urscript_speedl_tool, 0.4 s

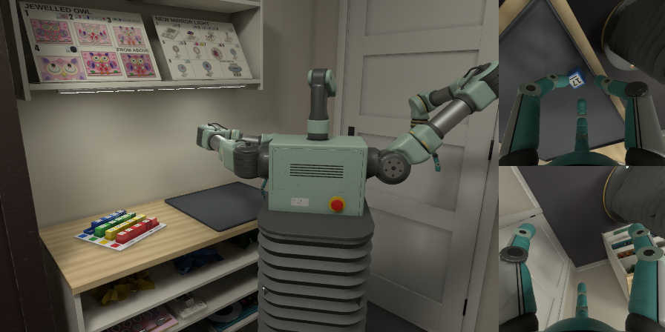R 623 346 1301, 0 100 0, -98 0 19, 142, tips 0 -82 147, 71 41 147, -71 41 147. L 105 521 1462, 0 100 0, 61 0 -80, 45, tips 0 30 146, 27 -15 146, -26 -15 146. Base. Camera 584, 0 25 97, 100 1 0

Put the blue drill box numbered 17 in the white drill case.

speedl(in_tool([0.000, 0.000, 0.000, 0.00, 0.00, 0.00]), a=5) # right
rq_move(0) # right
set_thumb([0.000, 0.000, 0.000]) # right
set_index([0.000, 0.000, 0.000]) # right
set_middle([0.000, 0.000, 0.000]) # right
speedl(in_tool([0.013, -0.010, 0.031, 0.00, 0.00, -0.09]), a=5) # left
rq_move(174) # left
set_thumb([0.000, 0.000, 0.000]) # left
set_index([0.000, 0.000, 0.000]) # left
set_middle([0.000, 0.000, 0.000]) # left
set_base([0.000, 0.000, 0.000])
